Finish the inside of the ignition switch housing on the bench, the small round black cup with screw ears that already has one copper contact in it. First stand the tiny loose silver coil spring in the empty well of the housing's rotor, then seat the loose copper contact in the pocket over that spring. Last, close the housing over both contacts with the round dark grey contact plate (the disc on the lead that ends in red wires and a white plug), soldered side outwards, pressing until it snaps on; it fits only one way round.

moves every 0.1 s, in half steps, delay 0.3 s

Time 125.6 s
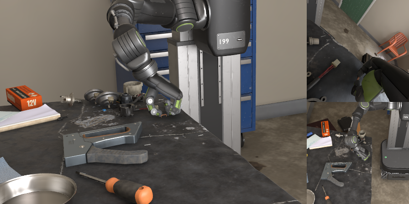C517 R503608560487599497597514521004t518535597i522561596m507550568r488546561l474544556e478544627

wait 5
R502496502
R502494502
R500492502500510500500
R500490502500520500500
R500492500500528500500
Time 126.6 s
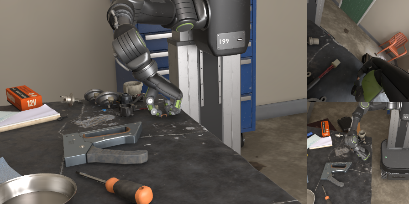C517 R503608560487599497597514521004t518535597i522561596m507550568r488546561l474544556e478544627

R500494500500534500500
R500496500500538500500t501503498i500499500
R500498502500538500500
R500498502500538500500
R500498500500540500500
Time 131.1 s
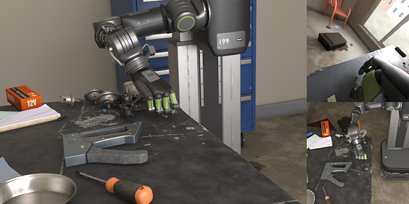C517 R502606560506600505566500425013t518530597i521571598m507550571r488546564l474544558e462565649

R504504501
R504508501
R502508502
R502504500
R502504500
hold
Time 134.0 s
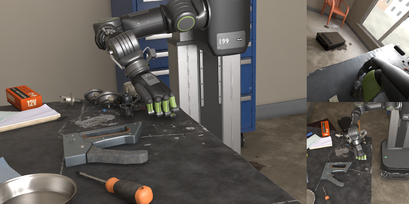C517 R502608560506600505565500424009t518533597i521567597m507550571r488546564l474544558e462566650

Rt500499500i500499500
Rt500501499i500498499m500500499r500500499l500500499
Rm500499497r500500497l500500498
Rt501503499i501497499
Ri501497498m500500497l501500498
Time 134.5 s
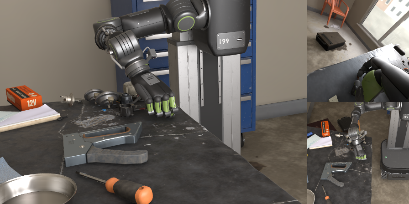C517 R502608560506600505565500424004t518535597i522562597m507550571r488546564l474544558e462566650

Rm500500497r500500498l501500498
Rt500503499r500500498
Rm500500498r500500498
hold
hold
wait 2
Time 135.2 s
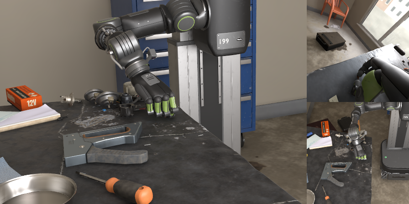C517 R502608560506600505565500424004t519535597i522562596m507549565r488546559l475544554e462566650

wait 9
R502498502
R502494502
R502490500
R502486500
R502484500
R502482502
hold
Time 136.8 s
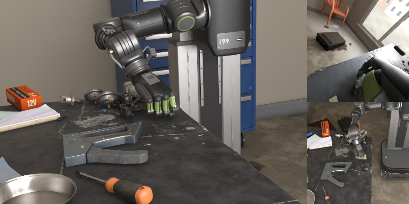C517 R502608560506600505565500424004t518535597i522561596m507549565r488546559l475544554e462566650

R500494502
hold
hold
hold
R502498502500506502500
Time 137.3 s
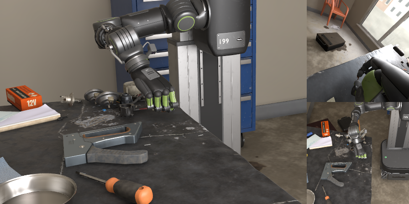C517 R502605560506600505565500424004t518535597i522561596m507549565r488546559l475544554e462566650

R504498501499514504500t502504498m500501499r500501499l500501499
R507498503497524507500
R507496503495530509500
R507496505496534511500
R507494505494538511500
R509496505494540511500
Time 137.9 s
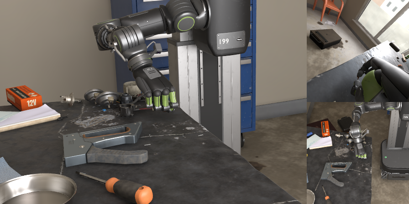C517 R503605561504600504555501417004t519535597i522561596m507550564r488547558l475545553e462567651

R509496503494538511500
R509496503496538513500
R507496503498538512500
R505498503500538514500
R503500504500538516500
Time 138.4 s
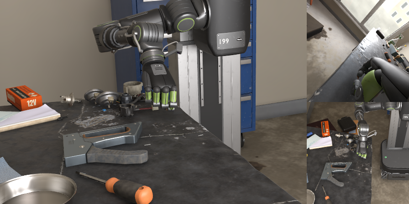C517 R504604561495600499526500403004t520535597i522561596m507550564r488547558l475545553e461569654

R502500502501538518500
R502500502503538520500
R502498502503536518500
R502498502503536518500t500504498i500498500
R502498502503538518500
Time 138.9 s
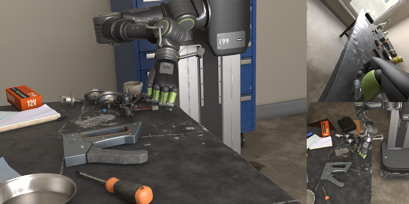C517 R504604562482598502493501400004t520535597i522561596m507550564r488547558l475545553e462561648

R504500501503536520500
R504500501508524525500
R504500499513510532500
R504498499516502536500
R504500499516500538500
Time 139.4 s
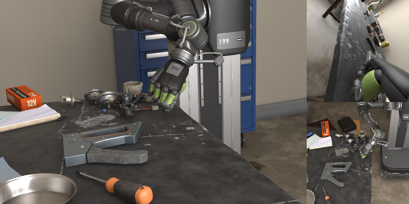C517 R504604562468594513462500407004t519535597i522561597m507550564r488547558l475545553e470546635

R504500499516500538500
R504500501518500538500
R504500501516500538500
R504500501514500538500
R504502499512502539500
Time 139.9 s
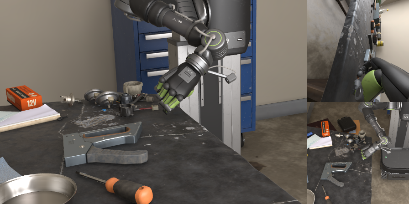C517 R504604562441577525460500408004t519535597i522561597m507550564r488547558l475545553e484537624

R504502499510504539500e578500468
R504502501508504539500e585496473
R504500501508504539500e590498478
R504500501507502533500e577504484
R502500500506502525500e563506491
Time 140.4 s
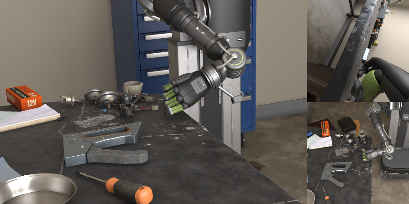C517 R504604562422553534459497409004t519535597i522561597m507550564r488547558l475545553e501536615

R502500502503502520500
R502500502502502516500e538512494
R502500502501500510500
hold
R500498502500500502500
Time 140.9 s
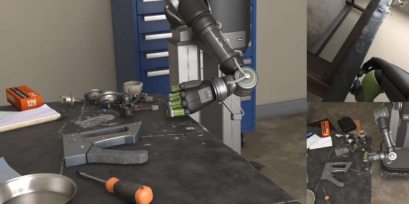C517 R504604562412528538458490410004t519535597i522561597m507550564r488547558l475545553e518537612

hold
hold
R502500502t500503498m500500501
R502504502t500502499i500498499r500500501l500500501e510500500
R500506502m500500502e516498502
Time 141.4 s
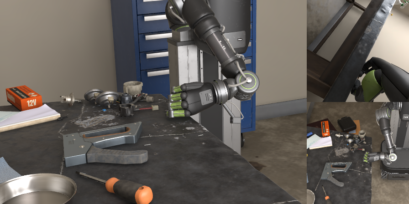C517 R504604562411524539458490410004t519535597i522561597m507550564r488547558l475545553e521538611

R500504502i500499499e514496502
Rr500500501l500499501e508498501
R500502502t500501499m500500501
Rm500500501r500500501l500500501
R502500502m500500502r500500501l500500501
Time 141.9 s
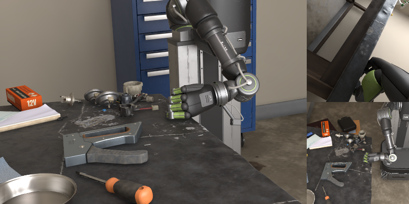C517 R504605562411524538458490410004t519535597i522561597m507550566r488547559l475545554e524538612

hold
hold
hold
Rt501500500i500499500m500500499
Rt500499500i500501500
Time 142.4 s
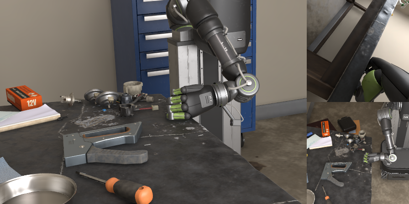C517 R504606562411524539458490410004t518535597i522561596m507550568r488547560l474544555e524538611

Rt500498500i500502500
Rt500497500i499503500
Rt500496501i499503501
Rt500491502i499509501m500500502r500500501l500500501
Rt500490502m500500503r500499502l500500502
Rt501491501r500499503
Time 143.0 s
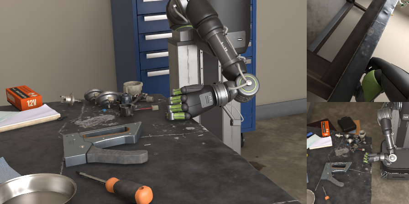C517 R504606562411524538458490410006t518534597i521563596m507550567r488547560l474544555e524538612

Rt502494499
Rm499500501l500500501
Rt502498499
Rt502500499m500500501
Rt502501499
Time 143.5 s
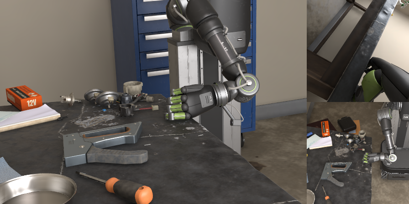C517 R504606562411524539458490410020t517524598i520572597m507550570r488546563l474544557e524538611

hold
Rt502502500
Rt502502500
Rt502502500
Rt502502500
Rt501502501i500497500
R504496499t500504501
R508494497t500504501i500497500e512496502
R512488496t500505500e519492505
R514482496t500502500e519490505
R512480498499500494500t500499499i500499499m500500499r500500499e505482507
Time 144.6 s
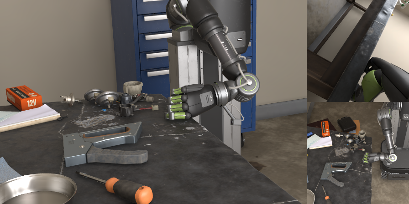C517 R505605562411524538458490410016t518528597i520570597m507550571r488546563l474544558e524538612

R506482499498500488500t500500499i500499500m499500500r500500501
R502486502497498480500i500499500r500501500
R500484502494496473500m500500499r500500499l500500499
R498482502493496465500t500501501i500501500m501500500r499500500l500500501
R498480502494496462500t500502500i500501500r500500501
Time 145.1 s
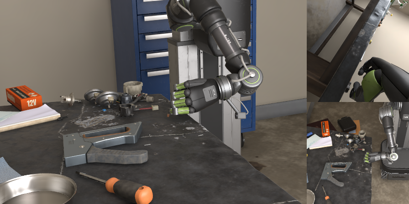C517 R507602561412529538458492410012t518530597i521568597m506550570r488546563l474544558e527534613

R499484504492496461500t500501500m500500501r500500501l500500501
R497486505490498461500t500501500e431470528
R495490505486500462500
R495494505484500462500
R495496505482500462500
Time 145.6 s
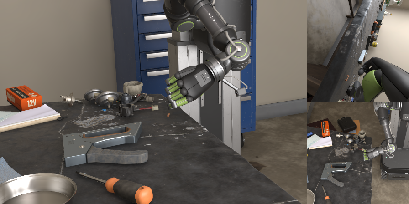C517 R507599561424556532460499408011t519532597i521569597m507550570r488546564l474544559e515524618

R493496505484500462500
R491498505484500462500e421506538
R493498505484500464500e417518539
R493498505483500464500
R492498503483500464500
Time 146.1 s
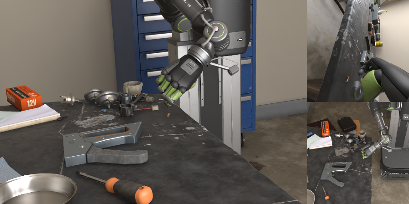C517 R505599562447582523460500408011t519532597i521569597m506550571r488546564l474544559e498519626

R495500505485500466500
R497500505488500472500
R497500505490500475500e452536531
R498498502491500479500e441578525
R498500502494500487500e450584516
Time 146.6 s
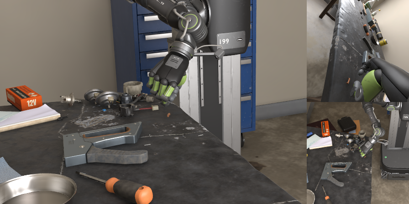C517 R504599562475596511460500408011t519532597i521569597m506550571r488546564l474544559e479525637

hold
hold
hold
R502498502
hold
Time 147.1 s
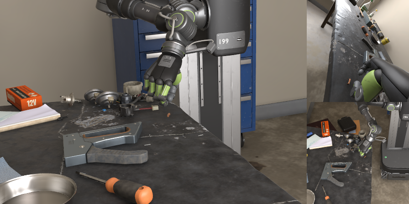C517 R504600562487599505460500408011t519532597i521569597m506550571r488546564l474544559e468538642

hold
R502512502500498490500e477574508
R502524502499496482500
R500526502499496482500
R498518500498498488500e492588515
R502512502499498492500e498548512
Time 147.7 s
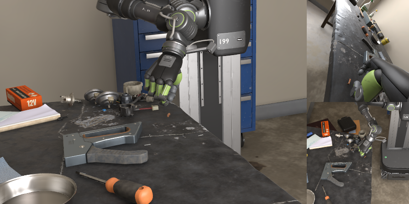C517 R504600562489599505461501408011t519532597i521569597m506550571r488546564l474544559e467542643

R500510502499500494500e499526508
R500506502499500496500e499514506
R500504500499500496500e499506504
Re499506504
hold
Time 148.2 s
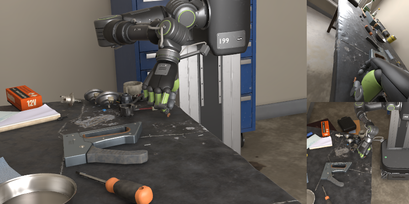C517 R504605563500600505463505407011t519532597i521569597m506550571r488546564l474544559e463564646

R502498502
hold
hold
R502506500
R502514500
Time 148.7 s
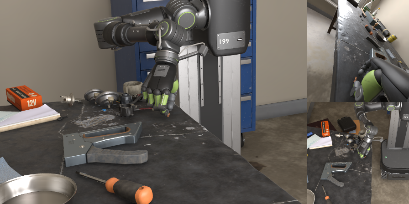C517 R504606563502600505463505407011t519532597i521569597m506550571r488546564l474544559e463565647

R502512500e498488500
R502506500
hold
hold
hold
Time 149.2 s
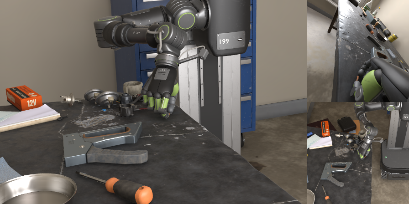C517 R504608563502600505463505407011t519532597i521569597m506550571r488546564l474544559e463564647

hold
R500498502
hold
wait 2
R502498500t500504500i501495499
hold
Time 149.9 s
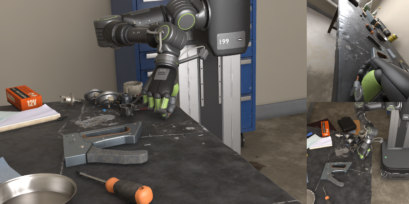C517 R504608563502600505463505407011t519532597i521569597m506550571r488546564l474544559e463564647

hold
Rt500502500i500496499
Ri500496499
Rt500498500i500500501
Rm500500499r500500499l500500499
Rt500499500i500499500
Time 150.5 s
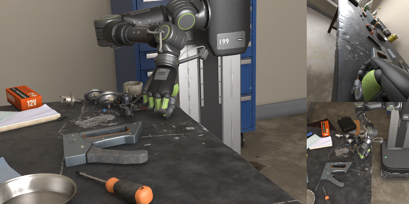C517 R504608562502600505463505407004t519536597i521563596m506550571r488546564l474544559e463563647

Rr500500499l500500499
Rt500501500m500500499r500500499l500500499
Rt500505500i501496499m500500501r500500501l500500501
Ri501495499l500500501
Rt500500499i500499499m500500501r500500501
Rm500500499r500500499l500500499
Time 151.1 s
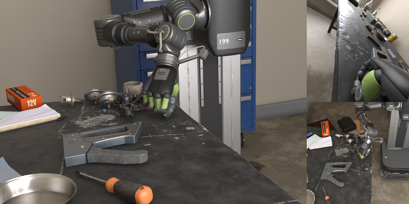C517 R504608562502600505463505407005t518535597i521562597m506550570r488546563l474544557e463563647

hold
hold
hold
hold
hold
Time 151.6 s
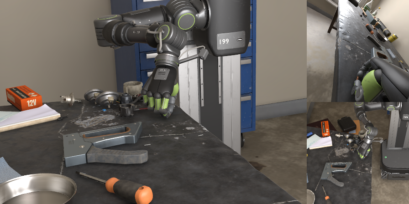C517 R504608562502600505463505407004t518535597i522562596m506550570r488546563l474544557e463563647

hold
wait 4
R502496502e500496500
R502492502500496500500e498494502
R502488500500484500500t500501500e497506509
R502490500500470500500e496518515
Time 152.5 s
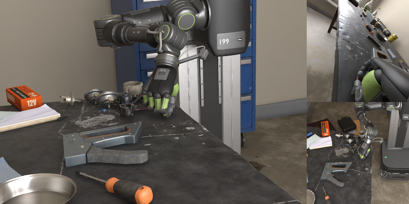C517 R504608562502600505463505407004t518535597i522562596m506550570r488546563l474544557e463563647

R500490498500464500500t500502501i500498500m500500501r500500501l500500501
R500496500500462500500t500504501i501496500
R502498500500462500500t500505500i501496499
R502500500500462500500t500505500i500496499
R502498500500462500500t500505500i500498499
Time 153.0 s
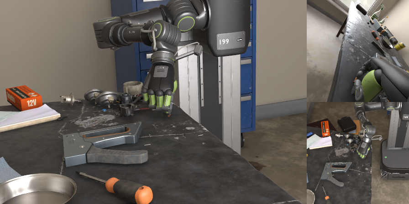C517 R504606562501600505483505402002t518536597i522560596m506550570r488546563l474544558e462565649

R502498500498470500500t500504500
R502498500498484500500t500500499
Rt500500499i500499499l500500499
Rm500500499r500500499
Ri500499500
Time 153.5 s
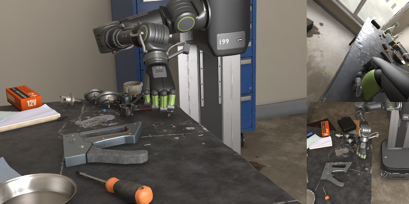C517 R504606562500600505512505401000t518543598i522557595m506550570r488546563l474544558e462570652

R502494502t500499500i500501500
R502488502t500495501i499507502m500500501
Rt500491500i498511502r500500501l500500501
R500494500t500492501i498510502
Rt500494500
hold
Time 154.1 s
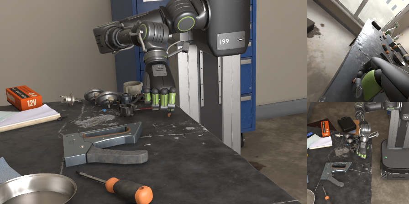C517 R505605562500600504513504401000t518541597i522558595m506550570r488546563l474544557e462570652

Rt500499500i500501500
R502500502502504500500
R502504502504514501500
R502506502508522501500
R502506502508526501500
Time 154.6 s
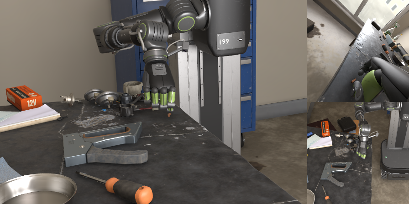C517 R504604562500600505513505401010t518532597i521568597m506550571r488546563l474544558e462570652

R502506502508528499500
R503508504508528501500
R503506504508524501500
R502506502
R502506500
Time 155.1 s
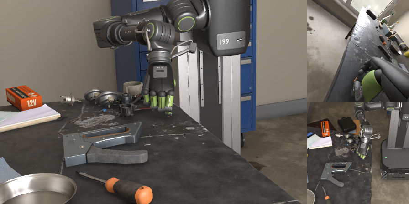C517 R505606562501599511493511401010t518533598i521568597m506550571r488546563l474544558e462565649

R502506500
hold
hold
Rt500502500i500499500
Rt500505500i500495500
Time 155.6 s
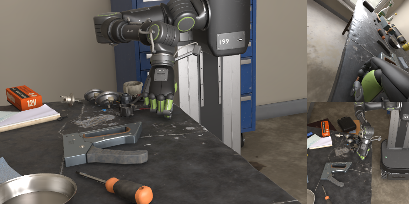C517 R505608563502599514485514402010t518533598i521568597m506550571r488546563l474544558e463561647

hold
Ri501495499
Ri501495499
Rt500498499i500499499
Ri500499499m500500499r500500499l500500499
Rt500500499i500498499m500500498r500500498l500500498
hold
